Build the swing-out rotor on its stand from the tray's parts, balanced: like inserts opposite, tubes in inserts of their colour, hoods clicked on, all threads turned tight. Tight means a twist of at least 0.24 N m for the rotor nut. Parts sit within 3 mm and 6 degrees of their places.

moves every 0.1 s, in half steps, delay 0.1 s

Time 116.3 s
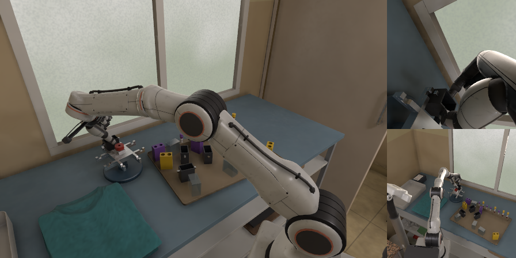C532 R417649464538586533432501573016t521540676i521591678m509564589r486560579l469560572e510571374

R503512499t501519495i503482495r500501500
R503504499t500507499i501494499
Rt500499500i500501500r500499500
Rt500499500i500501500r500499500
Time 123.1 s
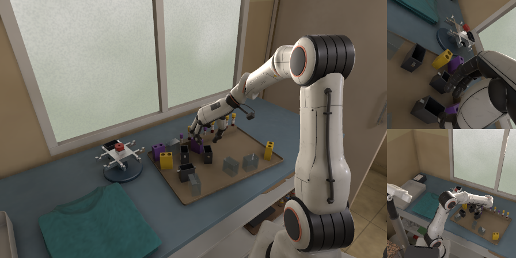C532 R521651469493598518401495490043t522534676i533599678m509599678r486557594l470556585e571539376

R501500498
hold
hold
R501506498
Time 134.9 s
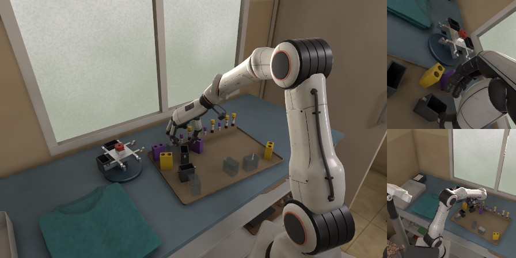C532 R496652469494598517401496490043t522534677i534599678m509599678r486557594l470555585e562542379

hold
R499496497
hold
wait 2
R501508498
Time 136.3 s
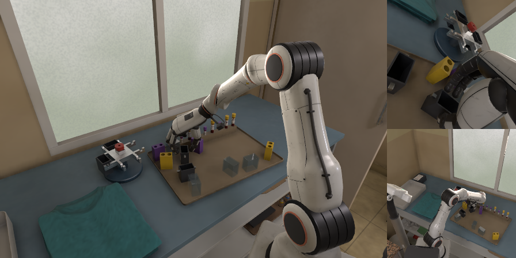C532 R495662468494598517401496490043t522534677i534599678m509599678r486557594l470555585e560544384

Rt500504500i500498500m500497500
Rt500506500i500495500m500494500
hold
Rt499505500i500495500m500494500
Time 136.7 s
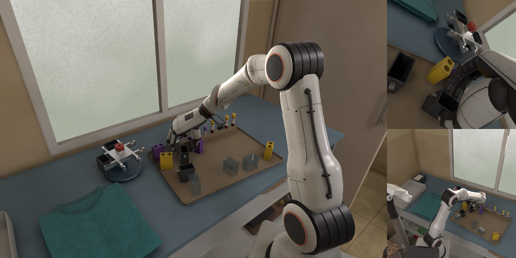C532 R495662468494598517401496490035t522538677i534595678m509594678r486557594l470555585e561544384

Rt499500500i500495500m500499500
Ri500495500
Rt501510498i499497499m500495498r500500498l500500499
Rt502521495i499494498m499490497r500500496l500500496
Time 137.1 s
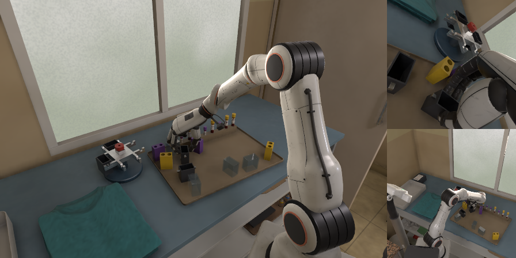C532 R495662468494598517401496490033t521538677i534592678m509593678r486557594l470555584e561544384

Rt503529492i498491497m499487495r500500496l501500496
Rt502526492i498489497r500500496l501501496
Rt502526492i498488497m500486495r500500496l501501496
Rr500500496
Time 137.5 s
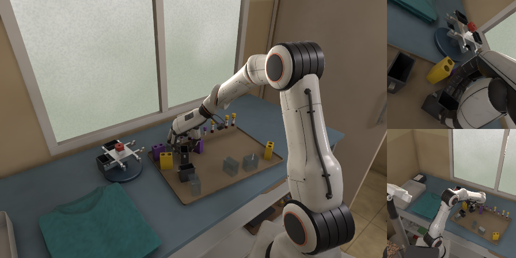C532 R495662468494598517401496490030t522541677i533592678m509592678r486557589l470556580e561544384

Rr500501496l500501497
R501496498m499486495r500501496l500501497
R501484498
R498464499r499501496l500501497
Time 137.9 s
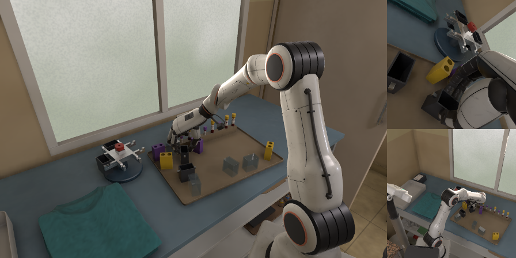C532 R495662468494598517401496490030t522541677i533592678m509592678r487557584l470557576e561544384

R492436497500496500500
R483416497500494500500
R467408496500488500500t501526492r500502498l500501498
R449414494500480500500
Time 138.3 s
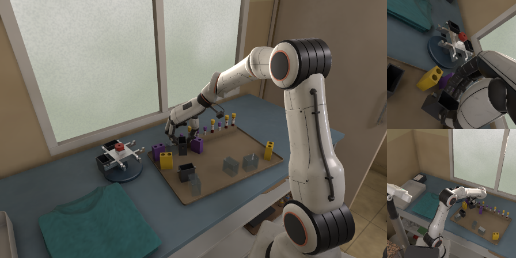C532 R491645468493598517401496485030t522541677i533592678m509592678r486558581l469559573e561541379

R429430493498474499500
R415450492498470499500r499502499
R408472492500466500500
R405484493499464502500
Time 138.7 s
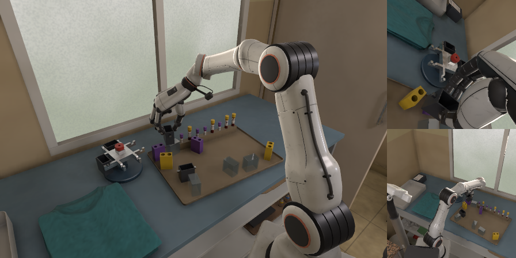C532 R477634467491598515406497467030t522541677i533592678m509592678r486560579l469559572e557544382

R407492491499466502500
R408496492499466502500
R411500492499468502500
R418506491501470503500
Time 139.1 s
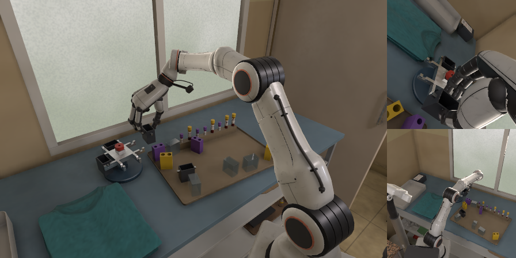C532 R454633465488599511420497441030t522541677i533592678m509592678r485561579l469559572e541559395

R441512492501478503500
R467514496501488503500
R488508500
hold
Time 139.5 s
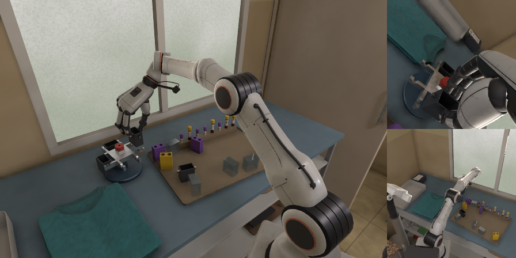C532 R445636464486598510427497432030t522541677i533592678m509592678r485561579l469559572e534568399

R502496497
hold
R501498498
R503502499500498500500
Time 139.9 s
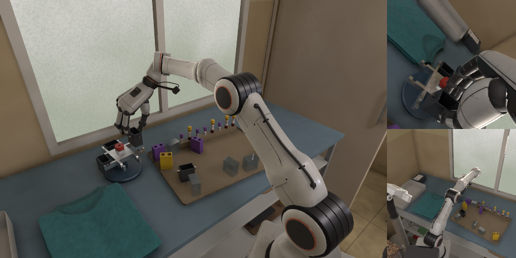C532 R444636464485598510427496432030t522541677i533592678m509592678r485561579l469559572e534568399

R504506498500496500500
R504508498
R504508498
R501508498
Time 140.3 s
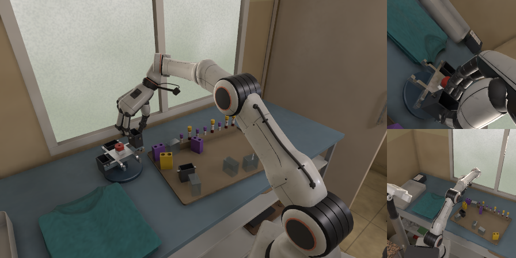C532 R445638464485598510428496431030t522541677i533592678m509592678r485561579l469559572e534569400

R501508498
R501506498
hold
hold
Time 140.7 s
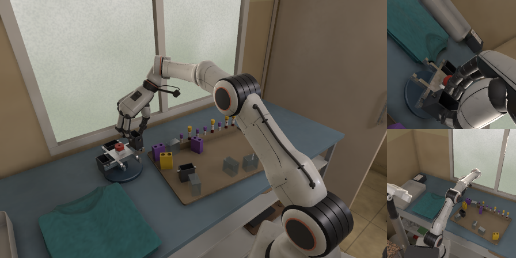C532 R445640464485598510428496431030t522541677i533592678m509592678r485561579l469559572e534569400

hold
R501502498
R501510498
R501520498
R502528497t500525492
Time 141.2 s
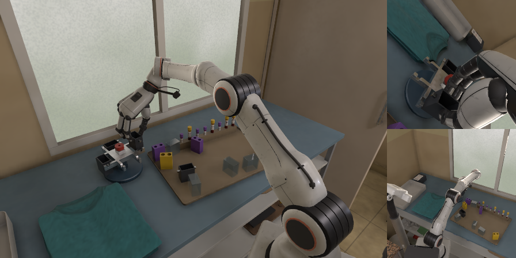C532 R445643464485598510428496431030t522541677i533592678m509592678r485561579l469559572e534569400

R502532497
R501530498
R501522498
R501514498t501519495i499491497m499490496
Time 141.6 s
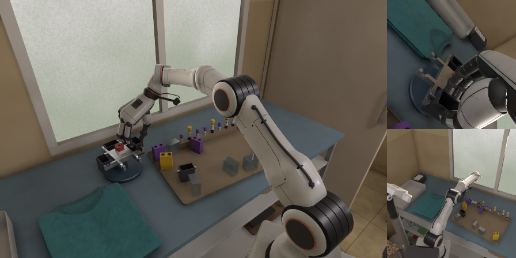C532 R445650464485598510428496431030t521541677i533592678m509592678r485561579l469559572e533570401

R501504498t500507499i500497499m500496499
R501502498t500499500i500501500m500501500
Ri500502500m500502500
Rt500499499i500503500m500503500
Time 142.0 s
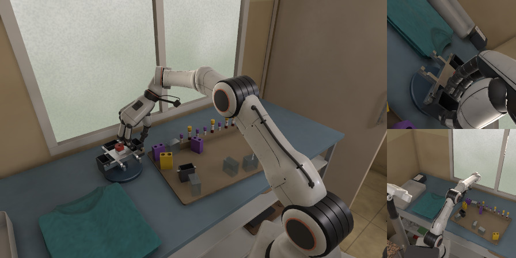C532 R445650464485598510428496431034t521538677i533593678m509593678r485561579l469559572e534571401

Rt500499499i500503500m500503500
Rt500497499i500504500m500506500
Rt500497500i500502500
Rt500498500m500507501
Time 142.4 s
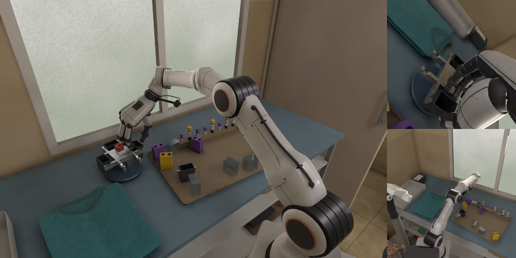C532 R445650464485598510428496431038t521535676i533597678m509593677r485561579l469559572e534571401

Rm501508501r501500500l499500500
R499496494
R499492494m501509502
R497490493
R497490493m500509502r499500500l501500500
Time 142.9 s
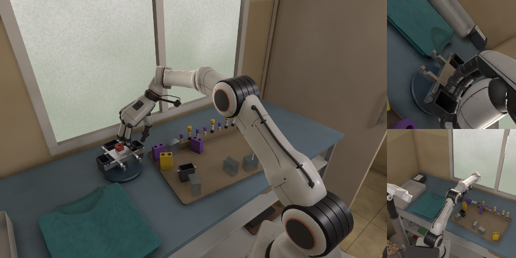C532 R445650464485598510428496431040t521535676i533597678m509595677r486561579l468559572e534571401

hold
hold
hold
Rm500507502
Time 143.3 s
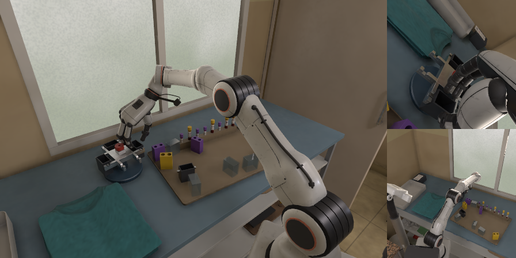C532 R445649464485598510428496431041t521535676i533597678m509597678r486561579l468559572e534570401

hold
R497492493
R497478493
R505466492498502499500
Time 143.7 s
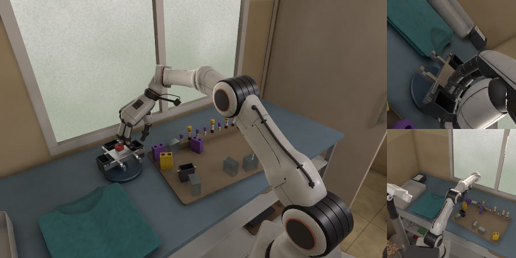C532 R445648464485598510428496431041t521535676i533597678m509599679r486561579l468559572e534570401

R524460489497514498500
R543466487496528495500t500495500i500505500m500503499r500498503l501498503
R554478485494534494500t500491500i500509500m500504498r500497509l501498504
R559496485494536494500m500503498r500499507l502497508
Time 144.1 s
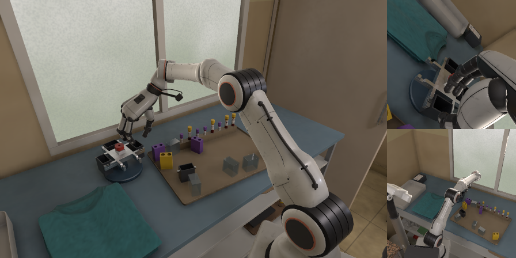C532 R449642462488599509421496439045t521534676i533598678m509604680r486560580l468559572e538563396

R558504487493536496500m500501499r500499504l501499505
R557506484492536495500r500500503
R557510484492536495500r500501504l500500502
R556512486492536497500r500501504l501500502
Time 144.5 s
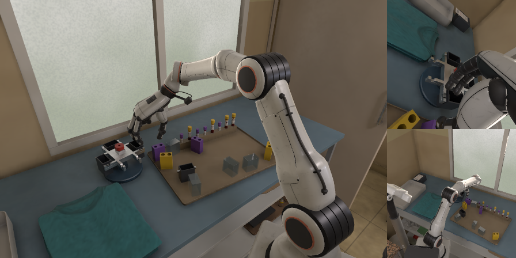C532 R462643459494600506407496464059t521526676i533606678m509607678r486558587l469556579e547551388

R555516487492534497500r500500503l501500502
R551518487492530497500r500499502l501500502
R535520489497520498500r500499502l500500503
R522518495498512499500r500499502
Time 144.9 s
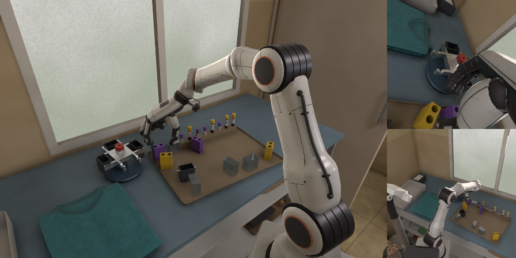C532 R475647456496600500400496491059t521526676i533606678m509607678r486558592l470556582e555544380

R509510496
R504502498l501499501
hold
hold
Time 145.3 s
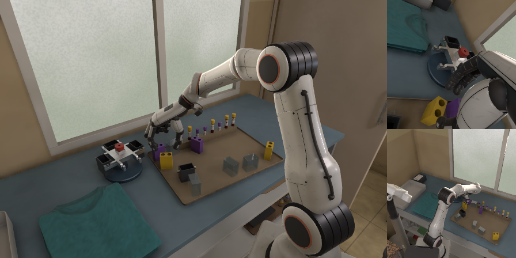C532 R477649456496600500400496495059t521526676i533606678m509607678r486557594l469556584e555543380

R501506498
R501518498
R499534497
R499544497
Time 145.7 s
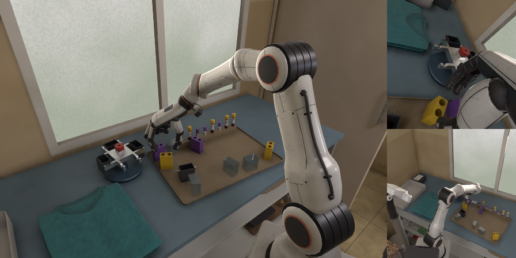C532 R476652456497600500400497494059t521526676i533606678m509607678r486557594l470555585e554544381

R501540498
R503526499
R503510499
hold
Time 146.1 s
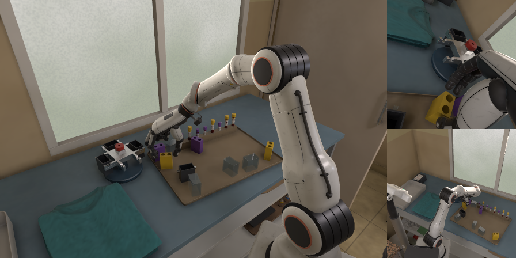C532 R476659456497600500400497494059t521526676i533606678m509607678r486557594l470555585e553546384

hold
Rt500502500i500497500m500497500
Rt500505500i500495500m500495500
Rm500495500
Ri500495500m500495500
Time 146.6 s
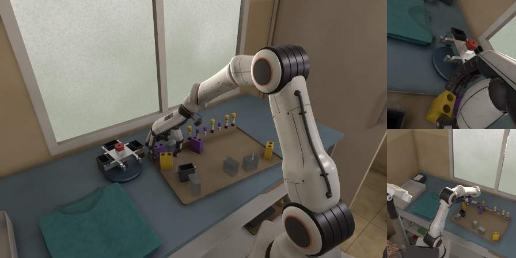C532 R476660456497600500400497494055t521528676i533604678m509604678r486557594l470555585e553546384

Rt500503500i500495500m500495500
Rt500498500i500495500m500495500
Rt501503500i500499500m500499500
Rt501512498i500496499m500496498r500500497l500501497
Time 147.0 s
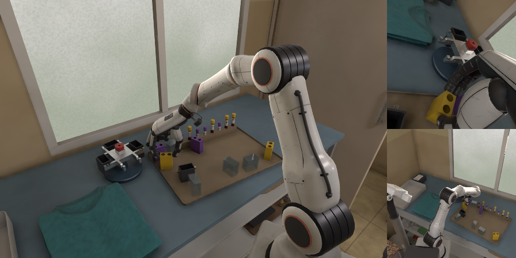C532 R476660456497600500400497494048t521529676i533599678m509599678r486557594l470555585e553546384

Rt502522496i499493498m500493497r500500496l501500496
Rt502523495i499490497m500491496r500500496l501501496
Rt502523495i499488497m499489497r500500496l501501496
Rr500500496l501501496
